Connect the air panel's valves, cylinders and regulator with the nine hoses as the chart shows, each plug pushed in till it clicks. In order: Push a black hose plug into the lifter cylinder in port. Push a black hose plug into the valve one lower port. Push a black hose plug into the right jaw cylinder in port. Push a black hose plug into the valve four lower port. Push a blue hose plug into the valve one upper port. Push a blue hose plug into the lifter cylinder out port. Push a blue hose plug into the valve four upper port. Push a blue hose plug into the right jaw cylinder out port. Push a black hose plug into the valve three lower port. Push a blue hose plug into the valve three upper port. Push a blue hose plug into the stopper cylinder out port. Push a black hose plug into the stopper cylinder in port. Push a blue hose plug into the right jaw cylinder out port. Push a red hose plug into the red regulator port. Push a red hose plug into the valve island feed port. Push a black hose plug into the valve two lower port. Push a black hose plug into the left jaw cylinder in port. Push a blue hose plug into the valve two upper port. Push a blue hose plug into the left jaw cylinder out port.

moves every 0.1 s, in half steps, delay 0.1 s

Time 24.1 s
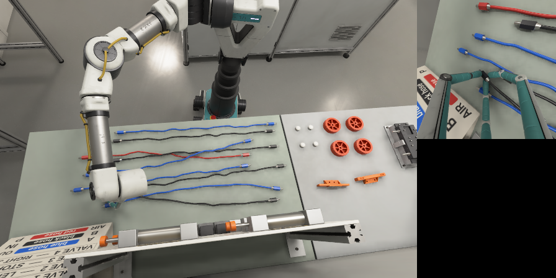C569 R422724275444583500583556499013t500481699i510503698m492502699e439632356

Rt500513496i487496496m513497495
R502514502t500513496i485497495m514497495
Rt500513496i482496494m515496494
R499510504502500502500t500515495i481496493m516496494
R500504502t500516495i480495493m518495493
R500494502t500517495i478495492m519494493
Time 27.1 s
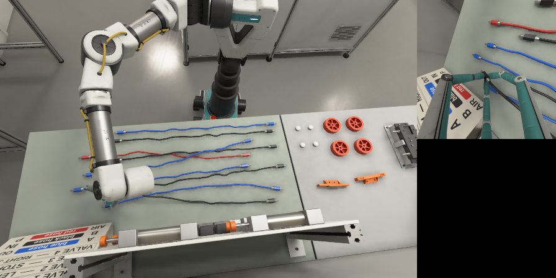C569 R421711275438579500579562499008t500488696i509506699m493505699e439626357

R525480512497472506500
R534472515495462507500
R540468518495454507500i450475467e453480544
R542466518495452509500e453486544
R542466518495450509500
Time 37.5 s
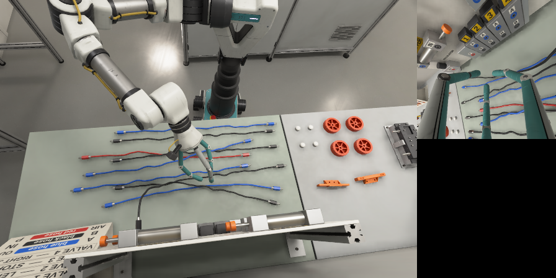C569 R520688289540579454448562559034t500477700i520511699m479512699e423615376

R624564547507468507500e567506427
R625566545505470505500e571512428
R625566545503470505500
R628564539503468507500
R629558527502466510500
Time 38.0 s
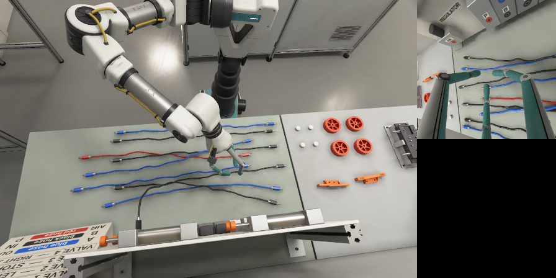C569 R545701299545583467433556549034t500477700i520511699m479512699e439616361

R634548510499466518500
R631530487496466526500e638506426
R619506459493470533500e655490436
R601482434490472539500
R580460413488478541500
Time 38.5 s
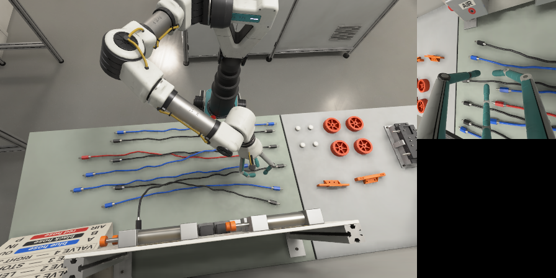C569 R569709297538589476416544531034t500477700i520511699m479512699e467616346

R565454401486480542500
R556466393484484542500
R547488404486486538500
R532516432490492527500
R518530462
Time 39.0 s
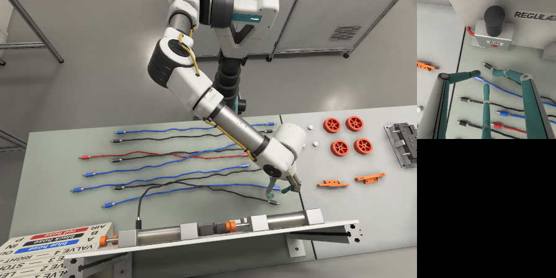C569 R580704277515595472403520516034t500477700i520511699m479512699e495617342

R506526485
hold
hold
hold
hold
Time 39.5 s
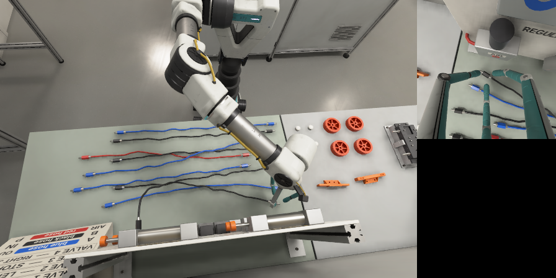C569 R581708274512595470403517515034t500477700i520511699m479512699e498619342

hold
hold
hold
R504498501
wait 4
R495512503t500505500i497498500m503498500
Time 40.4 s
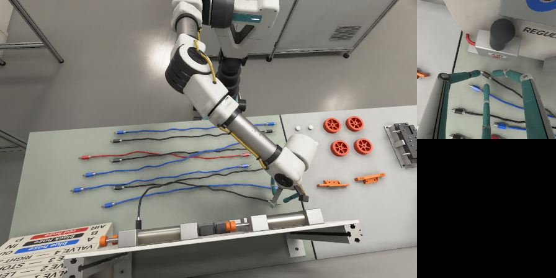C569 R581708274512595470403517515034t500477700i520511699m479512699e499619342

R491528503m504498500
R488548502t500501500i499499500m501499500
R488556502t500508498i490494497m510494497
R490556502t500501500i499500500m501499500
R495548503i501501501
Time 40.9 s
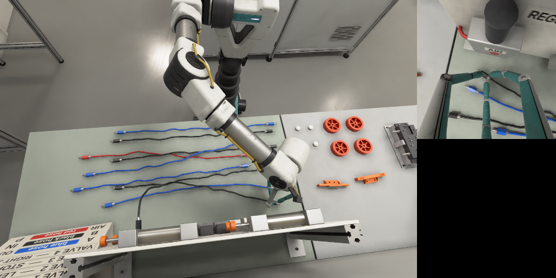C569 R579717274511595470403517515016t500485699i512507698m487507698e497623341

R500536502t500496501
R502526502
R502518502e506508499
R502512502
R504512503
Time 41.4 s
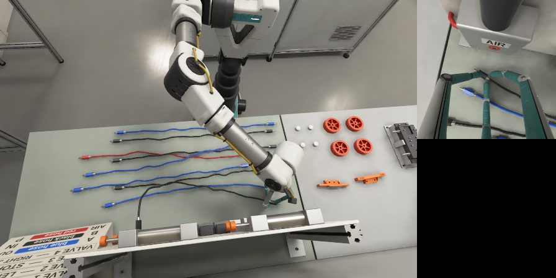C569 R578722274512595470403517515024t500482699i516509699m484509699e497625340

R506512501
R508514501t500499501
R510514499
R510514499500500498500t500497502
R508516499499498494500t500495502
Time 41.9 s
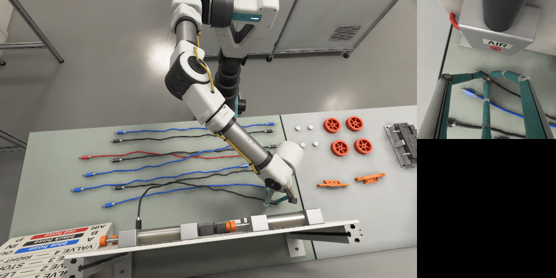C569 R579722273513594469403518515022t500486698i516509699m484509699e498625340

R504518501498496490500t500493503
R502518500496496485500t500491503
R502518502498496488500t500491503
Rt500491503
hold
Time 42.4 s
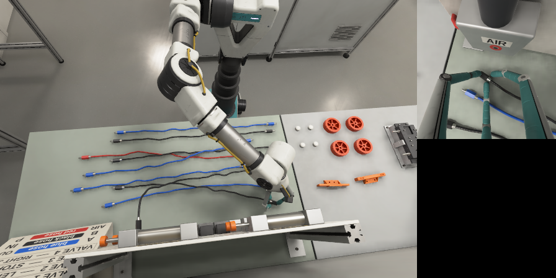C569 R580723273522592468405527513026t500478700i516509699m485508698e492627340

Rt500498501
Rt500499501
Rt500500501m497502502
Rt500501500i499499500m499501502
R502510502499498494500t500502499i496498500m502499501
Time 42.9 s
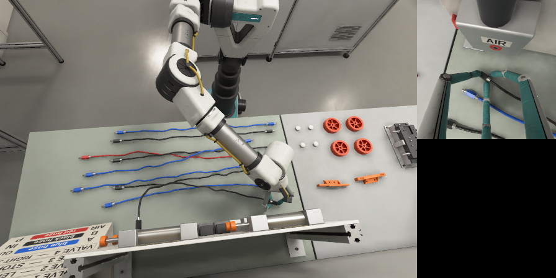C569 R580723273522592468405528512025t500478701i516509699m486508699e492627340

R500514500496494483500m503498501
R498516500494492473500i496498500m503498500
R496518499493490469500i496497500m499501501
R496518499493488467500i500499500
R496518499493488465500t500508498i491495497m506497499
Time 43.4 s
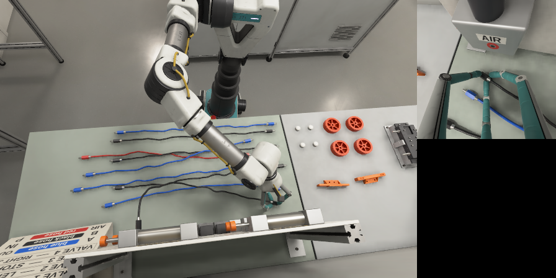C569 R581724273539586466410543506017t500479700i512506700m491505698e480632340

R498518500495490467500i491496496m505498499
R496518499494492471500t500509497i490496496
R498516500495494481500t500510497i489496496m504499500
Rt500511497i488496496m505499500
Rt500511497i487495495m507499499
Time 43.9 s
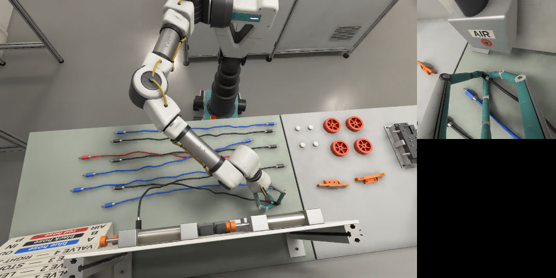C569 R581724273555576466419559500013t500481699i511505699m493502696e469642341

R502512500t500512496i486494494m508498499
R502508500500500500500t500513496i485493494m509498499
R502502502t500514495i483492493m510497498
R502492502t500515495i482491492m512496497
R502480502t500516495i481491492m513495496
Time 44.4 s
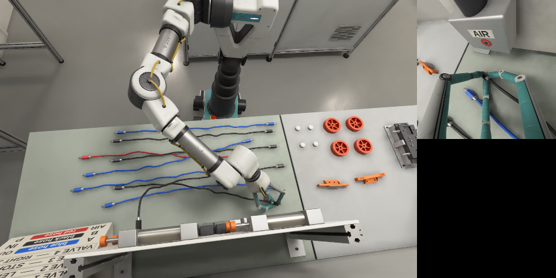C569 R581724272556576466419559500011t500483698i510505699m493502697e468643341

R502462502i480489491m516493494
R502444502t500515496i479487490m519490492
R502432502t500514495i478486489m521488490
R502434502t500515495i476486488m522488489
R502450502t500516494i475485487m524488488
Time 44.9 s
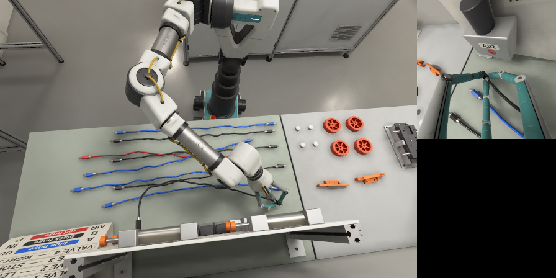C569 R581715272556576466419559500010t500485697i509505698m492504698e467637342

R502470502t500517494i473485487m525487488
Rt500518494i472484486m526486487
Rt500519493i471484485m527486486
Ri470483484m529485485
Rt500521492i468482483m530484484
Ri467482482m531484483
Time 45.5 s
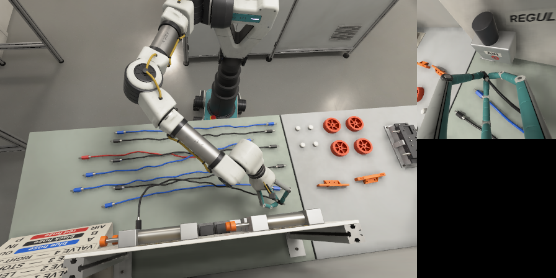C569 R581711272556576466419559500009t500486697i509505698m493504698e466636342

hold
Rt500521492m532484483
hold
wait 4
R495496507501506496500i466482481m533484482
R488492510501514492500
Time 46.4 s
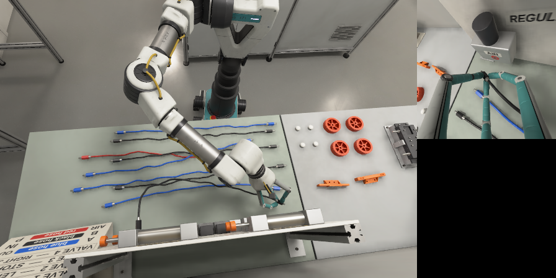C569 R581711272556576466419559500009t500486697i508506698m493504698e466636342

R475486517502526486500e472462514
R468482522505534482500
R466480527505540479500
R463478529505542479500
R463480531507542477500t500524490i462480478m538482478
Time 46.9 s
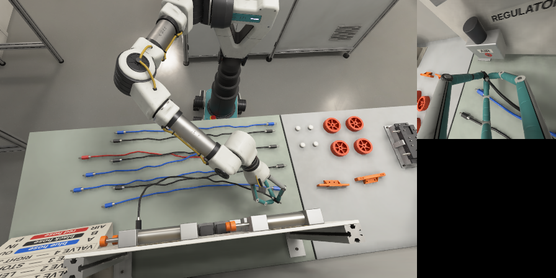C569 R576709274556571457426566514009t500486697i508506698m493504698e462627345

R463480531507542477500t500528488i458478474m542480474
R461482531507542477500t500531486i453475469m546477470
R461480529507544479500e457502518
R461480529505544479500t500530487
R461480529503546478500m546477469e450536513
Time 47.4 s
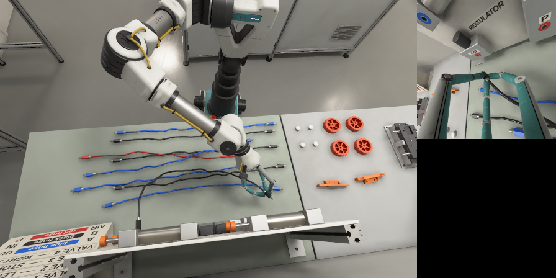C569 R567704280552564443447576538008t500488696i508506698m493505698e455618351

R459482530501546480500e454542511
R453486533499546482500t500526490i457477473m542479473e456542512
R436490533494548487500t500524491i458478475m541480475e458540512
R417496526491548491500t500518494i465483481m534484481e455540516
R401502514487548494500t500520493i463482479m536483479e455540518
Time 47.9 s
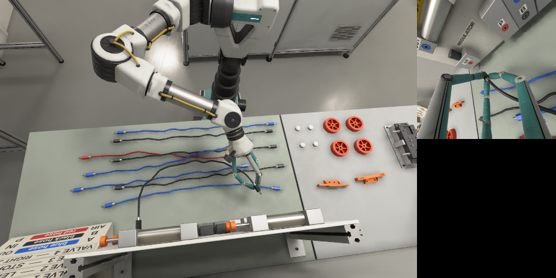C569 R556702285540558429471582550008t500487696i508506698m493505698e446626353

R389508498485548494500t500524490i459479475m541481475e455542520
R386518479481546495500t500528488i455477471m545478471e463550517
R390526463479544495500t500524491i459479475m541481475e472556512
R408538440478538497500t500523492i460480476m540481476e490558501
R431544421482532497500t500519494i464483480m535484480e505554491
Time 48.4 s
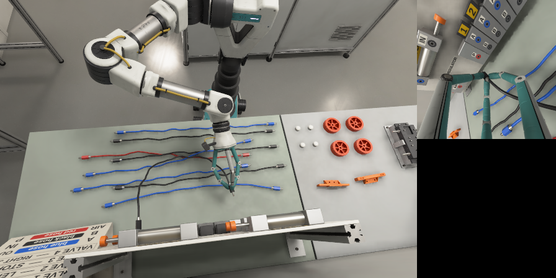C569 R533704281517547414491588547008t500487697i508506698m493505698e439635356

R461540419t500518494m535485481e516544486
R486530431e518532487
R498516459496504501500e514516490
R503506480
hold
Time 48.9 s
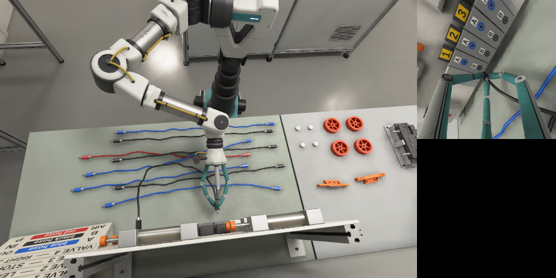C569 R525711267507541409497591541009t500487697i508506698m493505698e442641353

hold
hold
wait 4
R502496498500502498500
R505494493502502498500t500518494i464484480m536485480
R506494489
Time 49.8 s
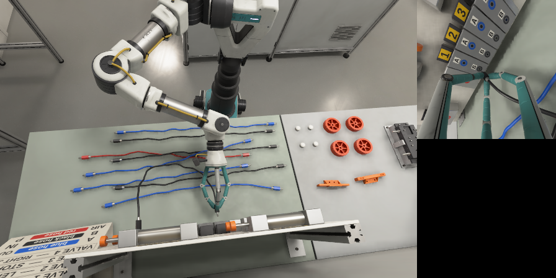C569 R525711266507541409497591541009t500487697i508506698m493505698e442641353

R506494487502502500500
R504496486
R504496486
R504496486
R504496486
